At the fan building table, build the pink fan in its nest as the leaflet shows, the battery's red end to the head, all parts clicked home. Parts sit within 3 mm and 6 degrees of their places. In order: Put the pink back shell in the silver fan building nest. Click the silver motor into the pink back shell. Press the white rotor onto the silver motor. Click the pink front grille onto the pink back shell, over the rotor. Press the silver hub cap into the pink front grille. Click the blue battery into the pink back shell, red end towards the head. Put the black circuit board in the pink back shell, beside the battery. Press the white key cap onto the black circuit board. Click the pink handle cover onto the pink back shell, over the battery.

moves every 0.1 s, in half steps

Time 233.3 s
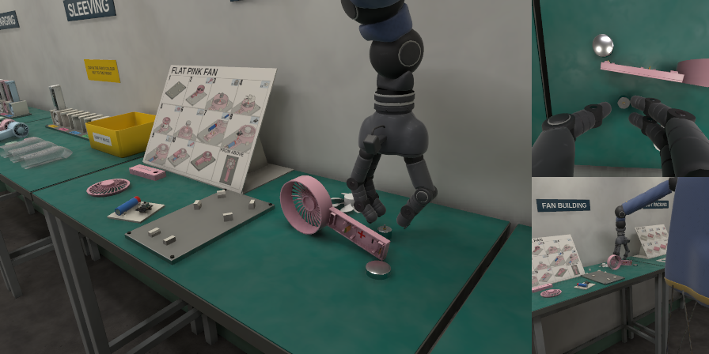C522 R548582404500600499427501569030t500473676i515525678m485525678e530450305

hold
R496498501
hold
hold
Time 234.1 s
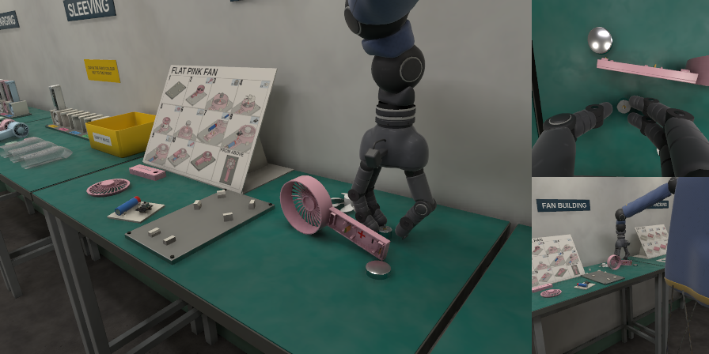C522 R548588404499600500427500569025t500476676i515523678m485523678e531454306

R497520500t500500501i500501501m500499501
Rt500501500i500498500m500499500
Rt500505499i500496499m500496499
Rt500507498i500494498m500494498
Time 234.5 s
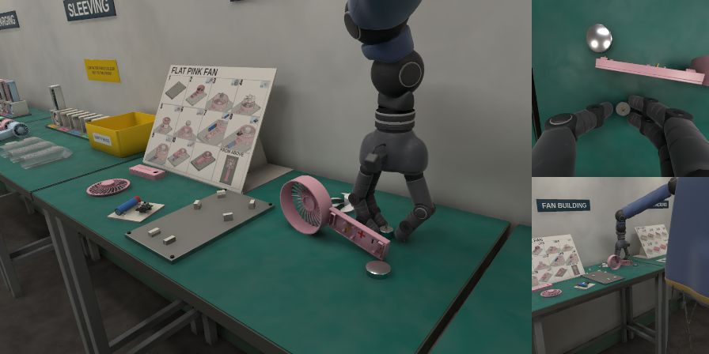C522 R548589404500600500427500569022t500477676i515521678m485521677e532456306

hold
R494506500t500506498i500496499
Rt500505499
Ri500497499m500499500
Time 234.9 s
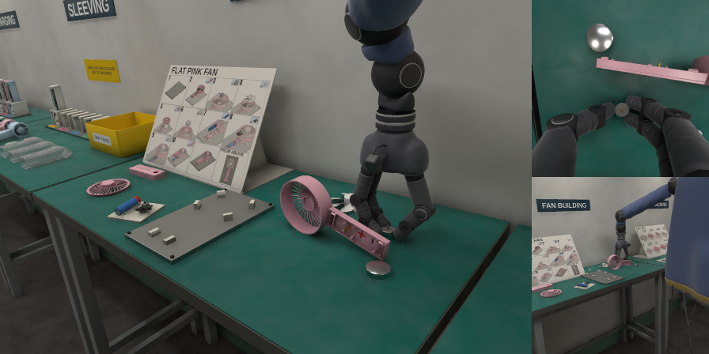C522 R548589404500600500427500569015t500480675i515518677m485517676e531456306

hold
R497498500500500500500
Rm500499500
Ri500496499m500498500
hold
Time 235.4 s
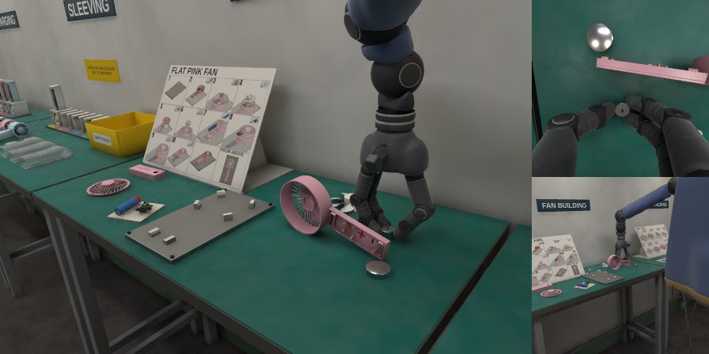C522 R548589404500600500427501569014t500481675i515518677m485517677e531455306

R497496500500500500500t500504499
hold
Ri500495499
Rt500504499m500498499
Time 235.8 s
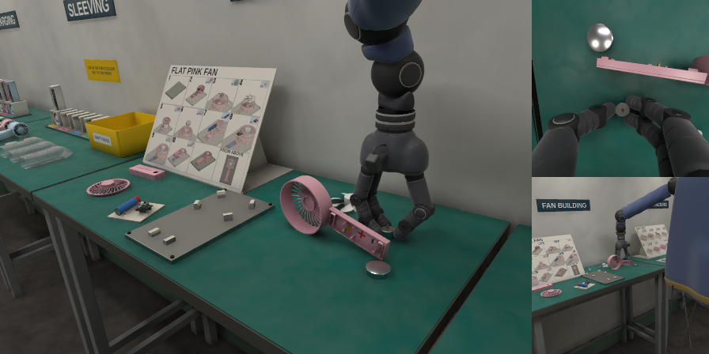C522 R548589404500600500427501569014t500481675i515518677m485517677e531455306

hold
Rt500502499i500498499m500499499
R497498500t500500499i500500499m500501500
Rt500498500i500502500m500502500
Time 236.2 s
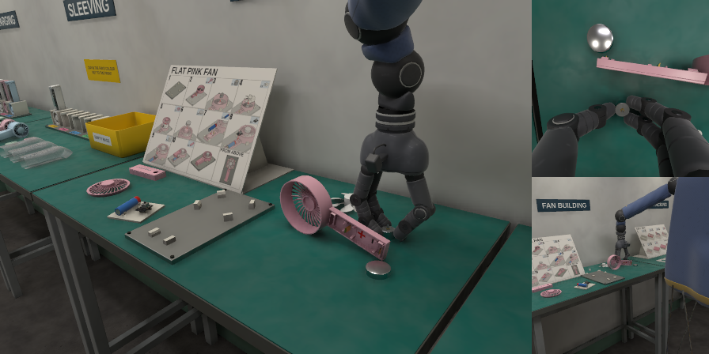C522 R548589404500600500427501569015t500481675i515519677m485517676e531455306

hold
R497504500
R494518500
R494524500501498501500t500501501i500498501m500499501
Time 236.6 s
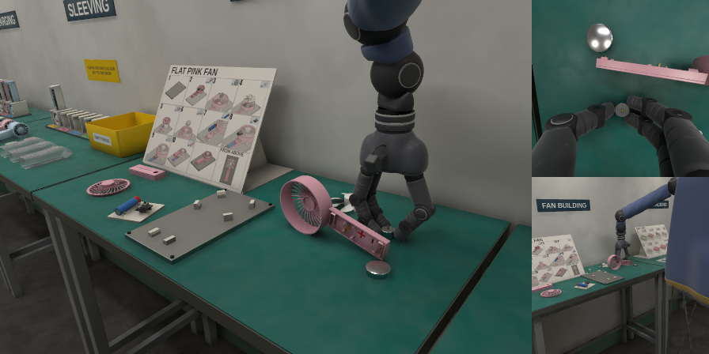C522 R548589404501600500428501569017t500479675i515520677m485518676e532456306

Rt500501502m500499502
hold
Rt500497501i500497501m500497501
Ri500502501m500496501
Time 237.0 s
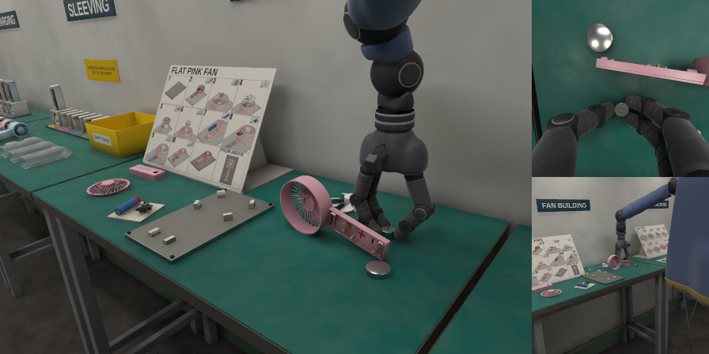C522 R548589404501600500427500568016t500479676i515518678m485517678e532456306

Rt500497501
Rt500498501m500496501
Rt500497501
Rm500496501
hold
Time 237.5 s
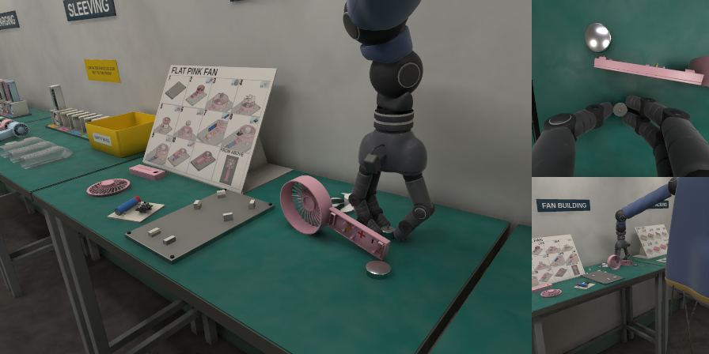C522 R548589404500600501427499568018t500476675i515518677m485514678e532456306

Rm500496500
Rm500496500
Rt500498501i500501500m500500501
Rt500501501i500499500m500498500
Rt500504499i500497499m500496498
Rt500505499i500495499m500494498
hold
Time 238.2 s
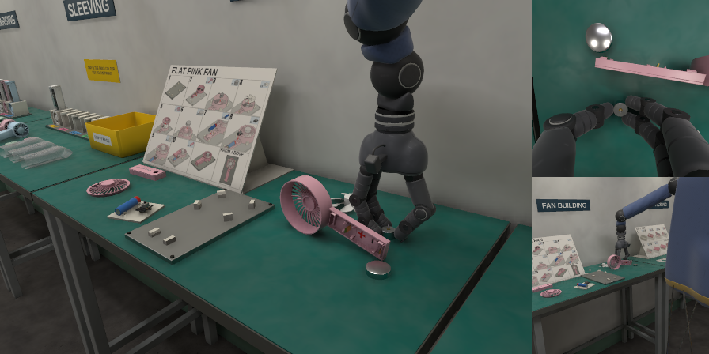C522 R548589404500600501427500568015t500478674i515517677m485513677e532456306

hold
R497498500500500500500
hold
Rt500504499
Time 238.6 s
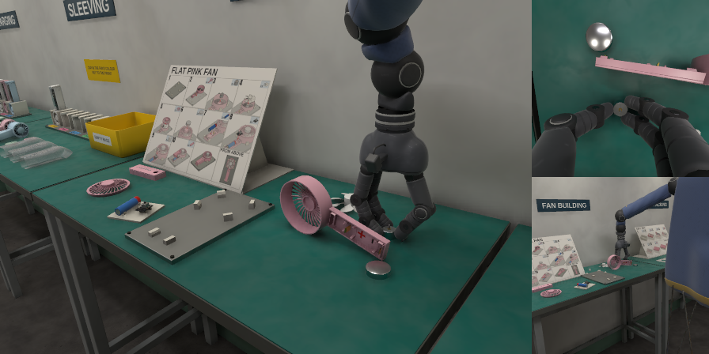C522 R548589404500600500427500568014t500478675i515516677m485512677e532456306

Ri500497499
R496494499
hold
R497496500
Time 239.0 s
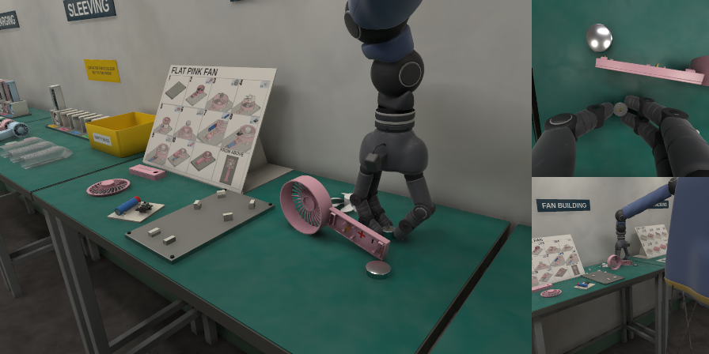C522 R548589404500600500427500568014t500478675i515516677m485512677e532456305

hold
hold
Rt500502500i500499500m500498500
Rt500499500i500501500m500501500
Rt500498500i500502500m500502500
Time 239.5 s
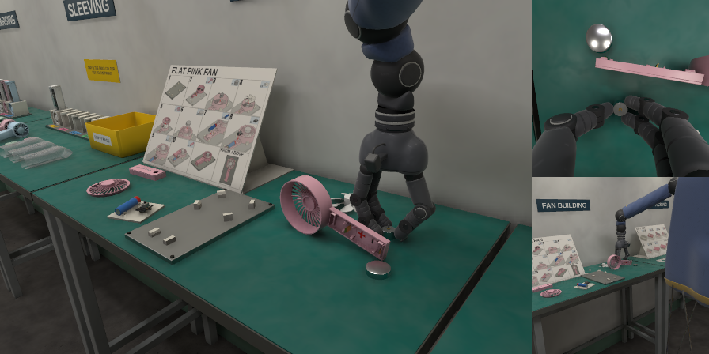C522 R548589404500600500427500568015t500477675i515517677m485513677e532456305

Rt500497500i500503500m500503500
Rt500496500i500504500m500504500
Ri500504500m500504500
Ri500506500m500509500
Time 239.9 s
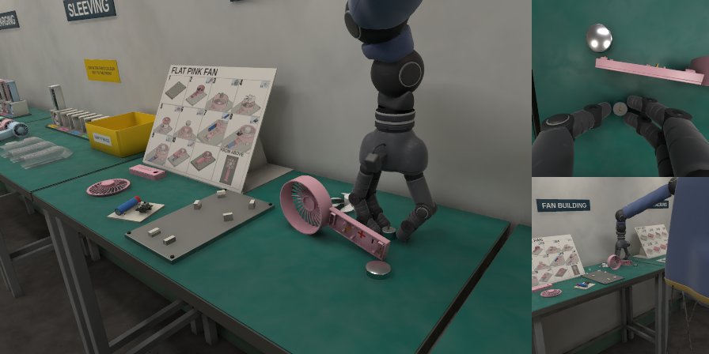C522 R548589404500600500427500568023t500473675i515521677m485517677e532456305

Rt500501501i500505501m500509501
Rt500501501
Rt500500501
R496488499i500501500
